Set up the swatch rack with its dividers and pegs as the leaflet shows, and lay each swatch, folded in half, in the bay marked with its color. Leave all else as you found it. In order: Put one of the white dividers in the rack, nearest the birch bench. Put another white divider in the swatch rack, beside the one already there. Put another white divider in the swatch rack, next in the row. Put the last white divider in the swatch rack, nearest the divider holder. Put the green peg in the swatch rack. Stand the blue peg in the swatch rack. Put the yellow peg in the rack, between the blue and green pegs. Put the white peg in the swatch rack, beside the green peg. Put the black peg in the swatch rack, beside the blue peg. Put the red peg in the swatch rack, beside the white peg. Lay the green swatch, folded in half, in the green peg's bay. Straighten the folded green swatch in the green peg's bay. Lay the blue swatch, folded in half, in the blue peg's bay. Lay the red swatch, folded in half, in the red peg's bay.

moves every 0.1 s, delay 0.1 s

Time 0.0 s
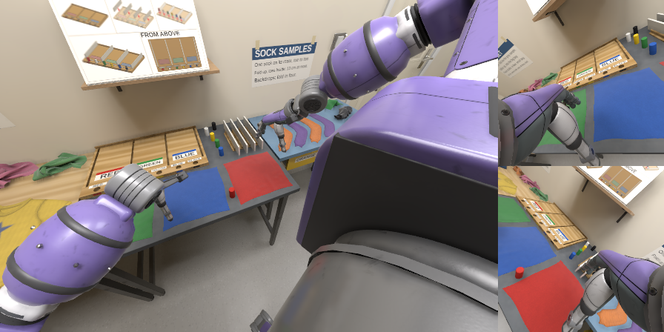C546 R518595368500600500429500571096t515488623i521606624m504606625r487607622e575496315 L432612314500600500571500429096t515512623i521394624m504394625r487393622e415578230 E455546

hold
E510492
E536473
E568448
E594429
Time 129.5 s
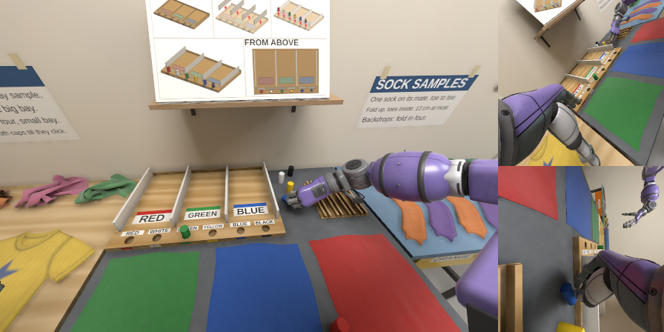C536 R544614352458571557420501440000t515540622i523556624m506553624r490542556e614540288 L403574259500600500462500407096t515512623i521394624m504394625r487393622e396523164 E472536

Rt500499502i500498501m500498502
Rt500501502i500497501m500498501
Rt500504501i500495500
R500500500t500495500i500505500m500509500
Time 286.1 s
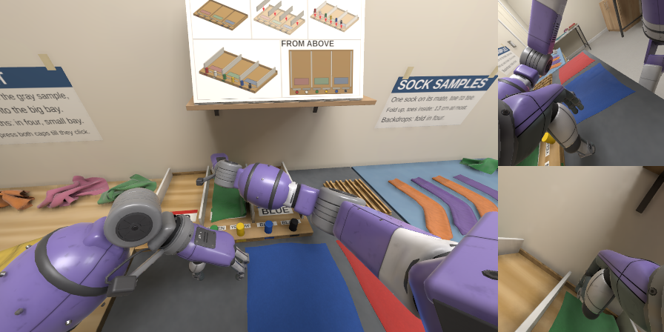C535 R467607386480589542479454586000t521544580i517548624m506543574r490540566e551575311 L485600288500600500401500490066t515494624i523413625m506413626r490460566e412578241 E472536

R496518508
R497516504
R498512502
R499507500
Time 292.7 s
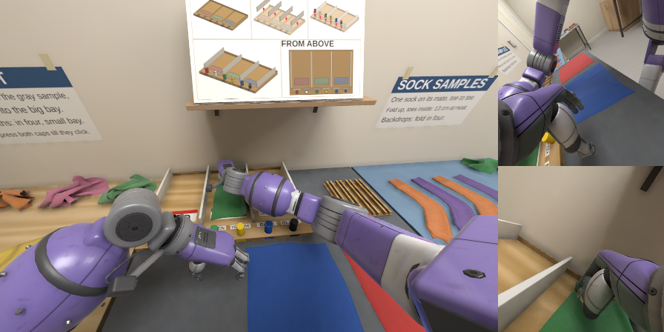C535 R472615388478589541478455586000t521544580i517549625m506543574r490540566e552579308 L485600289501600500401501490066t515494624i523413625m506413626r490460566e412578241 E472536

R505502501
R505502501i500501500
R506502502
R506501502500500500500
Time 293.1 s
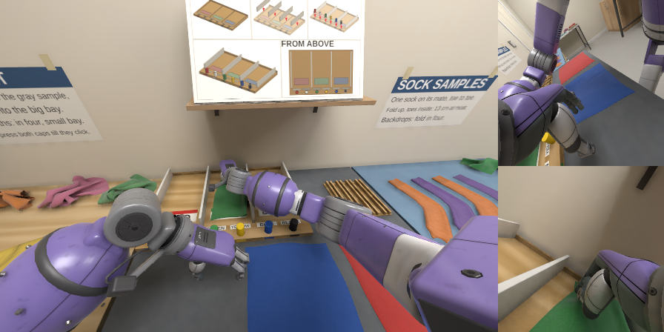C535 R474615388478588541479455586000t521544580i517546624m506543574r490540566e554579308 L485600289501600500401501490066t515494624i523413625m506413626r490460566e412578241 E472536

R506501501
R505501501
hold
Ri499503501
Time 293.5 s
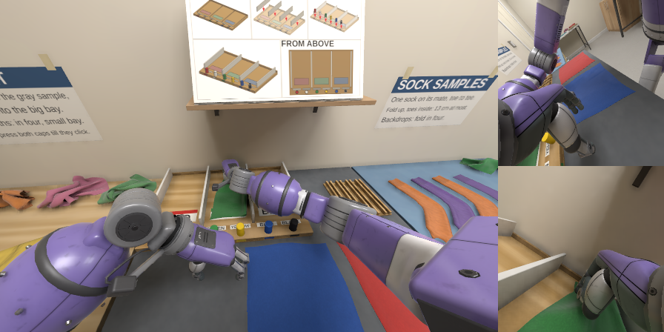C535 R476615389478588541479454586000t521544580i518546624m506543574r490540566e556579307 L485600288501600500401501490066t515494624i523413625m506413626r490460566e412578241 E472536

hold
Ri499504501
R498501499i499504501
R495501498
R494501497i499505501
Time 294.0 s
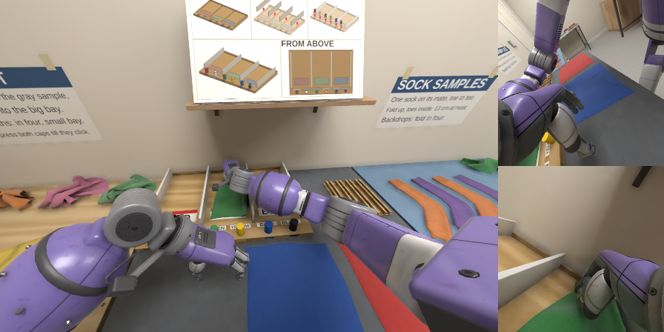C535 R476615388478588541479454586000t521544580i517547624m506543574r490540566e556579307 L485600289500600500401500490066t515494624i523413625m506413626r490460566e412578241 E472536

R493501497
R493501497i499505502
R494501498
R494501498i499503501
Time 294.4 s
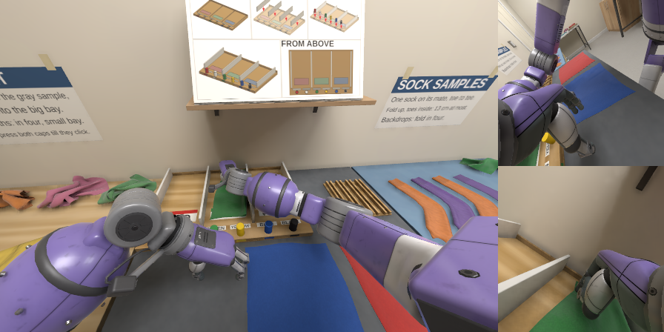C535 R473615387478588541479454586000t521544580i517550625m506543574r490540566e554580307 L485600289500600500401500490066t515494624i523413625m506413626r490460566e412578241 E472536

R493500498
R493500497i500498500
R494501497i500497499
R494501498i500497499
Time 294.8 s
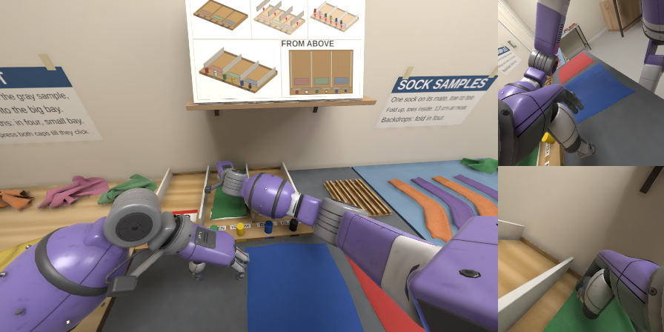C535 R470615386478588541479455586000t521544580i517551626m506543574r490540566e552580307 L485600288500600500401500490066t515494624i523413625m506413626r490460566e412578241 E472536

R494501498i500497499
R494501497i500497499
R494501497i500497499
R494501497i500497499
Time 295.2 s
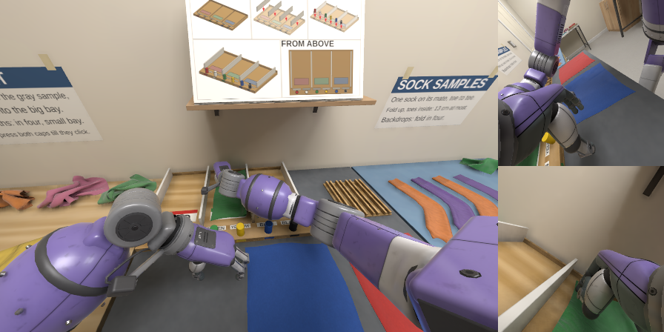C535 R468615385478588541479454586000t521544580i517550625m506543574r490540566e550581307 L485600289500600500401500490066t515494624i523413625m506413626r490460566e412578241 E472536

R494501498
R496501499i500497499
hold
hold
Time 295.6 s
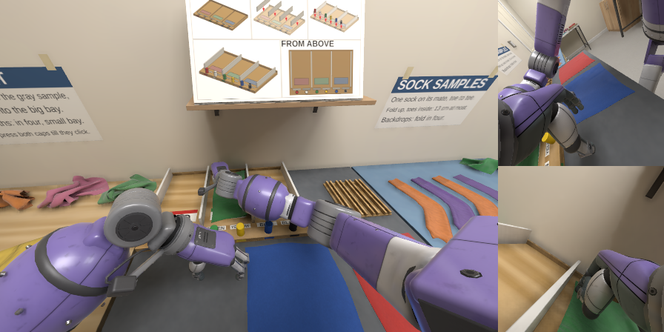C535 R466615384478588541479454586000t521544580i517548625m506543574r490540566e548581307 L485600289500600500401500490066t515494624i523413625m506413626r490460566e412578241 E472536

R502488497i500498499
R505477493500500499500
R511473488i500501500
R514476484501500498500i500501500
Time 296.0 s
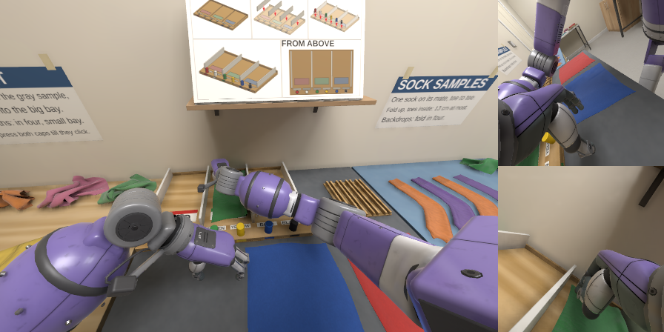C535 R468609382479589541478454586000t521544580i518546624m506543574r490540566e551580307 L485600288501600500401501490066t515494624i523413625m506413626r490460566e412578241 E472536

R516477483i500499500
R515479484500501498500
R509488490i500499500
Ri500502501
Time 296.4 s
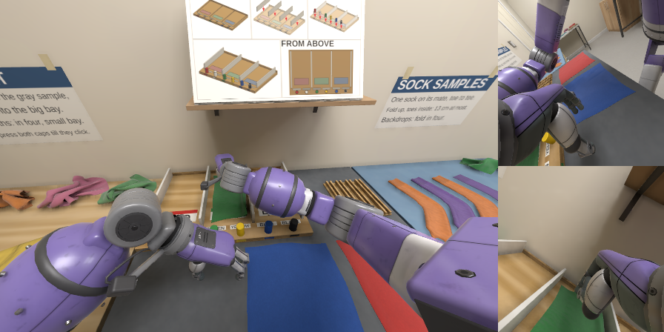C535 R474600375481589542478454586000t521544580i518546624m506543574r490540566e559579307 L485600288501600500401501490066t515494624i523413625m506413626r490460566e412578241 E472536

hold
hold
hold
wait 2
R501502506e501497502
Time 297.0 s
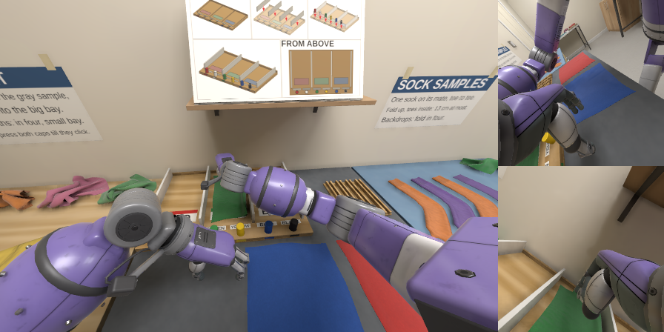C535 R474599375482589542478454586000t521544580i518547624m506543574r490540566e560579307 L485600288500600500401500490066t515494624i523413625m506413626r490460566e412578241 E472536

R501505513500500501500e500496503
R501509519500500502500
R501512524500500503500
R501512527500500503500
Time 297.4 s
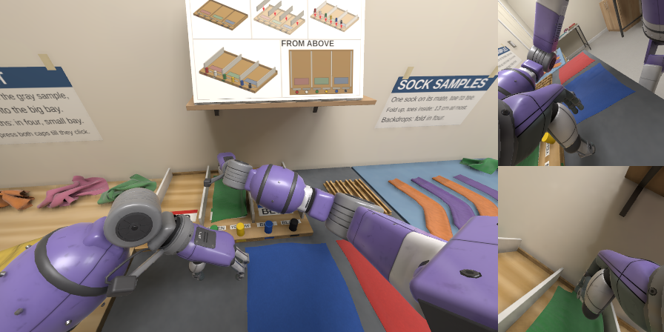C535 R475602381480588542479454586000t521544580i518547624m506543574r490540566e559578308 L485600288500600500401500490066t515494624i523413625m506413626r490460566e412578241 E472536

R501512526500500503500
R501514525500500503500
R501516522
R501516516500500501500
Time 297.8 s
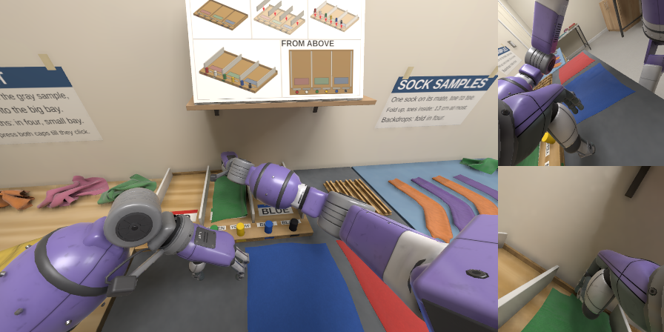C535 R475608392477588542481454587000t521544580i518547624m506543574r490540566e555577309 L485600288500600500401500490066t515494624i523413625m506413626r490460566e412578241 E472536

R500513508
R500508503
hold
hold
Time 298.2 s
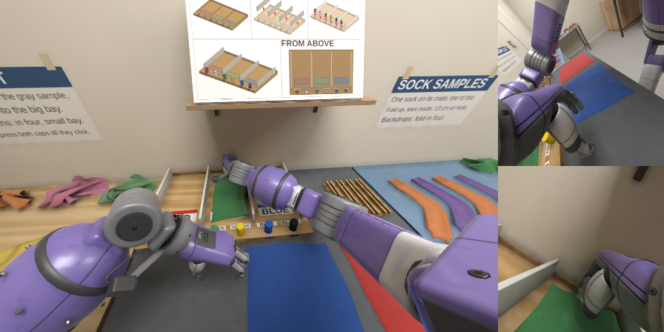C535 R475613396476588541481454587000t521544580i518547624m506543574r490540566e551578309 L485600288500600500401500490066t515494624i523413625m506413626r490460566e412578241 E472536

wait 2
R500502500
R500503501
R499504501
R499503501
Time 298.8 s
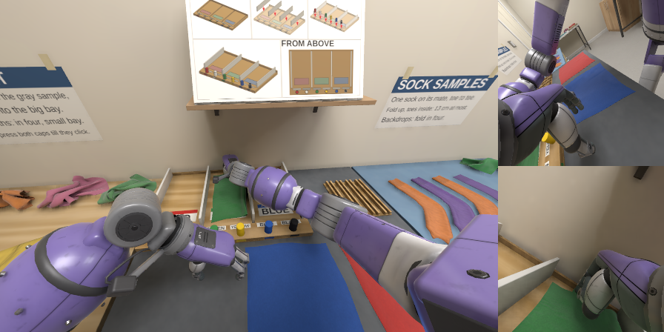C535 R475614396476588542481454587000t521544580i518547624m506543574r490540566e551578308 L485600288501600500401500490066t515494624i523413625m506413626r490460566e412578241 E472536

hold
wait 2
R500501500
hold
R500501500
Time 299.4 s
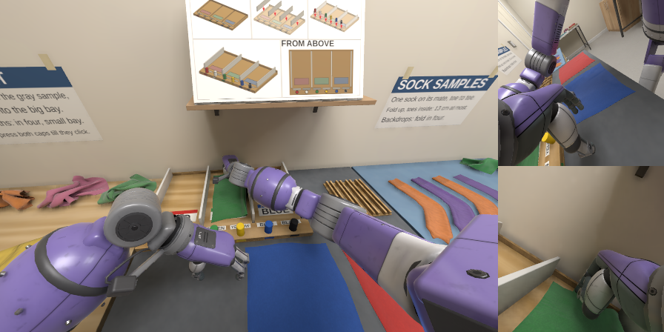C535 R475615396476588542481454587000t521544580i518547624m506543574r490540566e551579308 L485600288501600500401500490066t515494624i523413625m506413626r490460566e412578241 E472536

R500501500
R499502499
R497502499
R496502499
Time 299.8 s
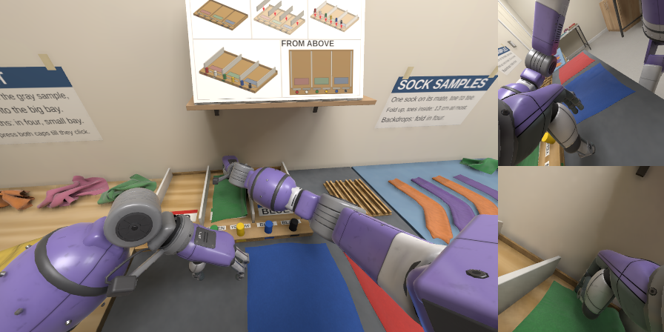C535 R474615396476588542481454586000t521544580i518547624m506543574r490540566e550579308 L485600288500600500401500490066t515494624i523413625m506413626r490460566e412578241 E472536

R495502499
R495502499i499501500
R495501499
R495501499
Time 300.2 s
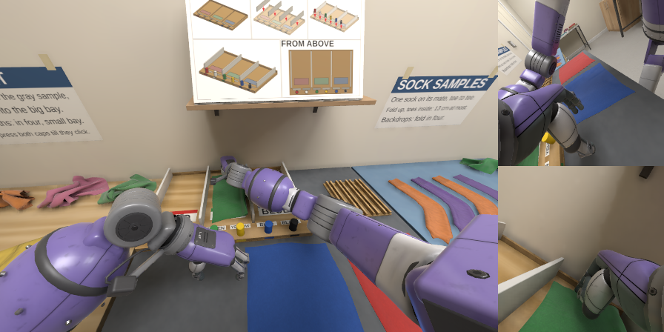C535 R472615396476588542481454587000t521544580i517547624m506543574r490540566e549579308 L485600289500600500401500490066t515494624i523413625m506413626r490460566e412578241 E472536

R494502499i499502501
R494501498
R493501498
R493501499
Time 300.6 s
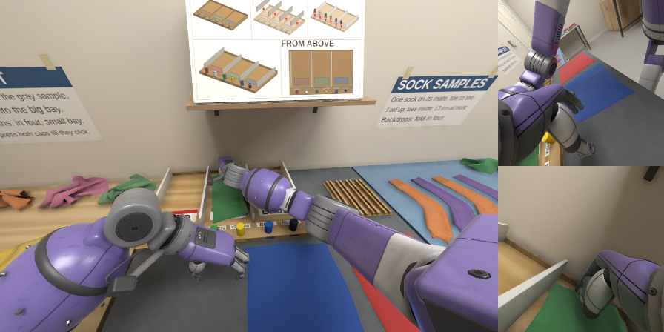C535 R470615395476588542481454587000t521544580i517549625m506543574r490540566e547579308 L485600289500600500401500490066t515494624i523413625m506413626r490460566e412578241 E472536

R494501499
R494501498i500499500
R493501498
R494501498
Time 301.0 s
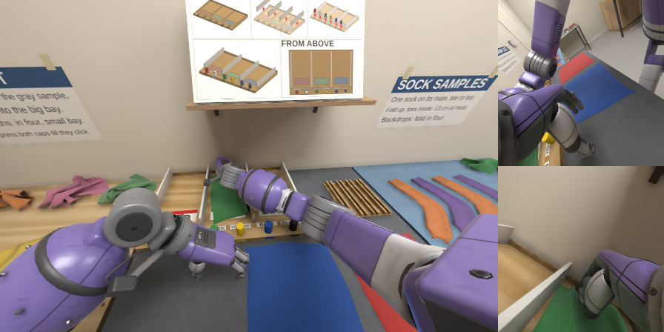C535 R467615394476588542481454587000t521544580i517550625m506543574r490540566e545580308 L485600288500600500401500490066t515494624i523413625m506413626r490460566e412578241 E472536

R494501498i500498499
R494501498
R494501498
R493502498
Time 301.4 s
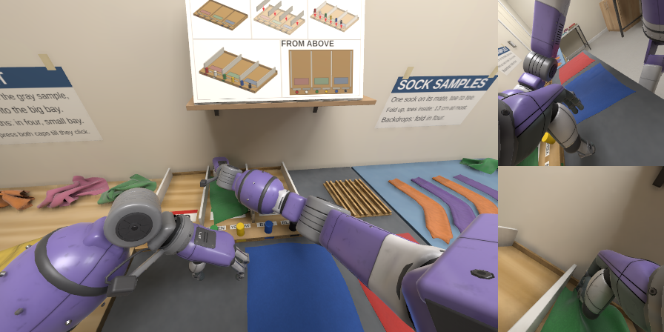C535 R465615393476588542481454586000t521544580i518546624m506543574r490540566e542580308 L485600288500600500401500490066t515494624i523413625m506413626r490460566e412578241 E472536

R493502499
R495501499
hold
Ri499503501
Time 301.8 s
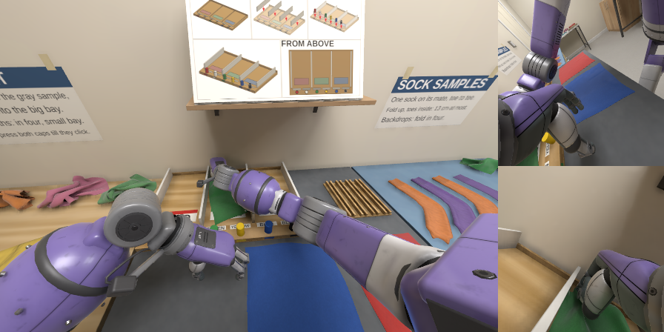C535 R463615393476588542481454587000t521544580i518545624m506543574r490540566e540580307 L485600289500600500401500490066t515494624i523413625m506413626r490460566e412578241 E472536

hold
Ri499503501
Ri499503501
Ri499504501
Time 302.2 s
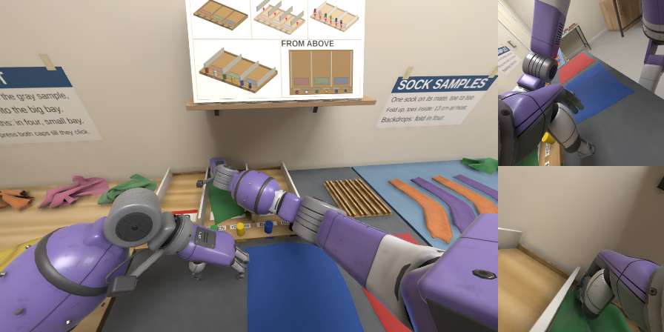C535 R462615393476588542481454587000t521544580i517547624m506543574r490540566e540580307 L485600288501600500401500490066t515494624i523413625m506413626r490460566e412578241 E472536

hold
hold
R504491498i499504501
R509483495
R515483491i499503501
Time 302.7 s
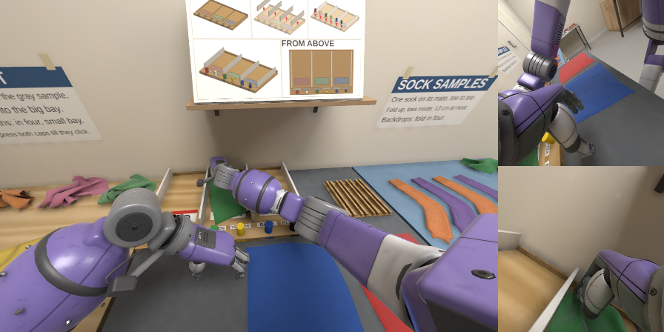C535 R464613392476588542481454586000t521544580i517547624m506543574r490540566e542580307 L485600288501600500401501490066t515494624i523413625m506413626r490460566e412578241 E472536

R519487487i500501500
R520490486
R519491486i500499500
R511494492
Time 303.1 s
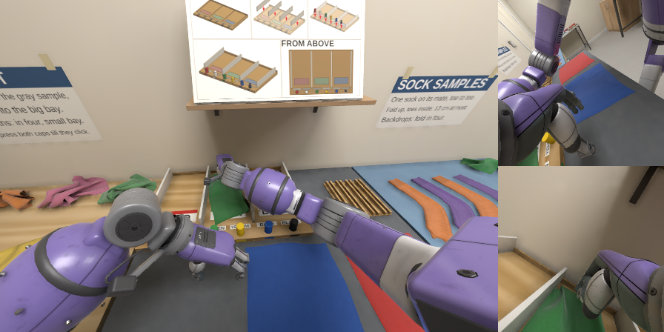C535 R472607386476588542481453586000t521544580i517548624m506543574r490540566e552581307 L485600288501600500401501490066t515494624i523413625m506413626r490460566e412578241 E472536

hold
hold
hold
R500500499
hold
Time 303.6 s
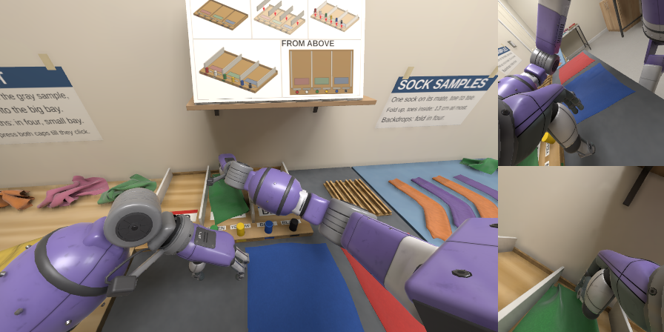C535 R473606385476588542481454586000t521544580i517548625m506543574r490540566e556581306 L485600288501600500401501490066t515494624i523413625m506413626r490460566e412578241 E472536

hold
hold
hold
R501498500501497498500
R502496499501494495500
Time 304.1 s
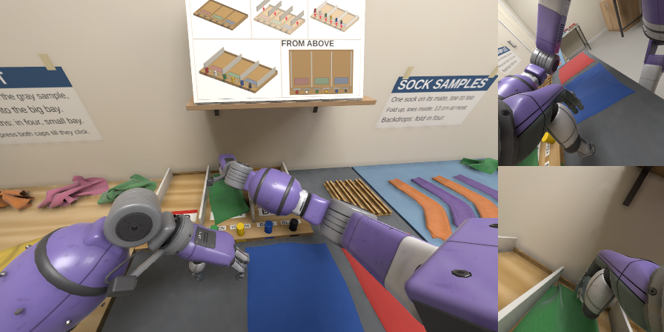C535 R473606385476588542480454586000t521544580i517548625m506543574r490540566e556581306 L485600288501600500401500490066t515494624i523413625m506413626r490460566e412578241 E472536

R502494497501492492500
R502493496502490489500e510485509
R503492496502489488500
R504492496502489488500
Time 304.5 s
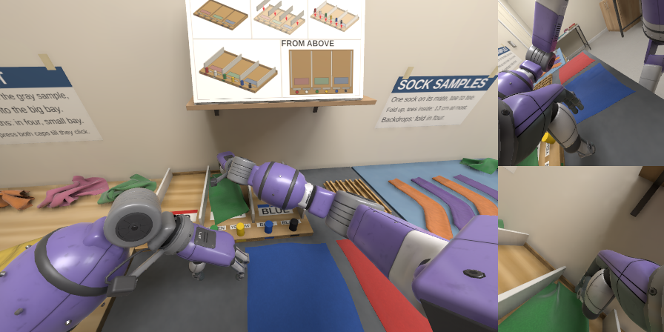C535 R475603384483589541463455581000t521544580i517548625m506543574r490540566e559577309 L485600288501600500401501490066t515494624i523413625m506413626r490460566e412578241 E472536

R503492496502489488500
R503492496501489488500
R503492496501488489500
R504494497501488490500
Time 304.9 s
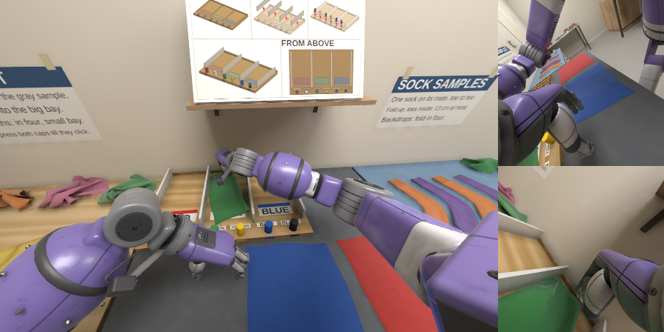C535 R477600382492591542442462572000t521544580i517548625m506543574r490540566e563570312 L485600288501600500401501490066t515494624i523413625m506413626r490460566e412578241 E472536

R505496498501487492500
R504498498500485493500
R504499499500485494500
R505499500500485494500
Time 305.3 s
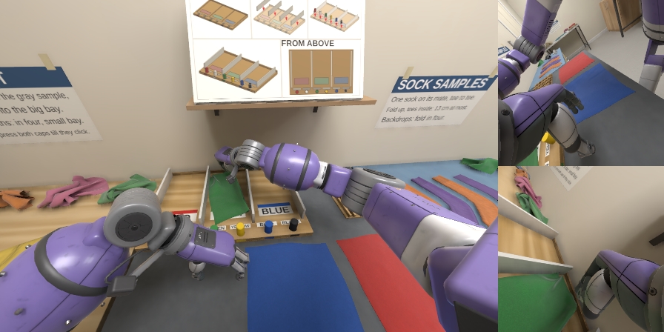C535 R478598381495591542424469557000t521544580i517548625m506543574r490540566e567564314 L485600288501600500401501490066t515494624i523413625m506413626r490460566e412578241 E472536

R505499499500485494500
R505499499500484495500
R505500499500484495500
R506499500500485494500e503484504
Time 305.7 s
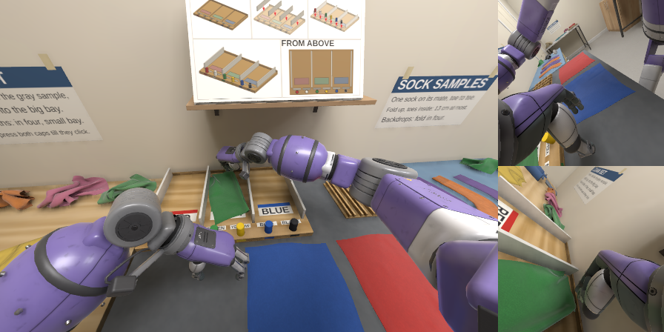C535 R480598380493591541411476538000t521544580i517548625m506543574r490540566e570558315 L485600288501600500401501490066t515494624i523413625m506413626r490460566e412578241 E472536

R505499499500485494500
R504499499500485494500
R505500499499484494500 L500500500
R505499499500484494500
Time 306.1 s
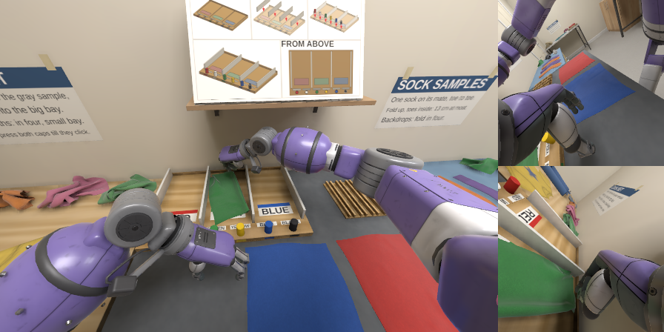C536 R477600379492592539403485516000t521544580i517548625m506543574r490540566e565555315 L479602287501600500401500490066t515494624i523413625m506413626r490460566e406580240 E472536

R505499499500485494500
R504499499500485494500
R503499500500488495500
R502499500500491497500
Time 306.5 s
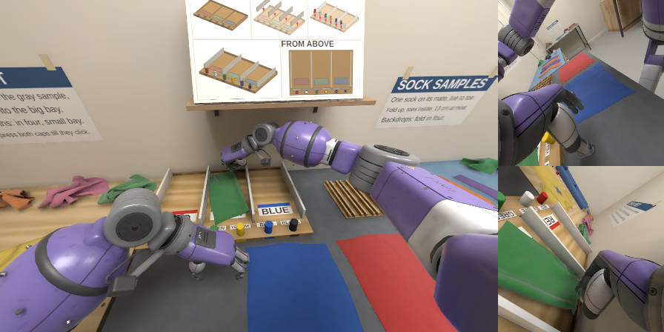C535 R484598380491592538400493494000t521544580i517548625m506543574r490540566e569552318 L485600289500600500401500490066t515494624i523413625m506413626r490460566e412578241 E472536

hold
hold
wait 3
Rt500500508i499509502m500500504
Rt498493528i500528505m499502521
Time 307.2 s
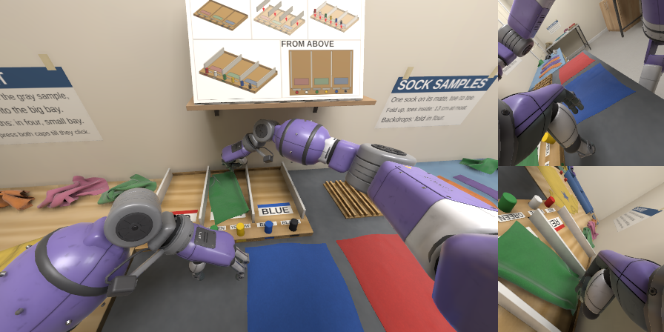C535 R485597380491592537401495488000t521544580i517548625m506543574r490540566e567552318 L485600289501600500401500490066t515494624i523413625m506413626r490460566e412578241 E472536

Rt496470542i502542503m499523542
Rt495447533i504545498m500555544
Rt496452515i506529496m501553528
Rt498473501i505516496m501537509
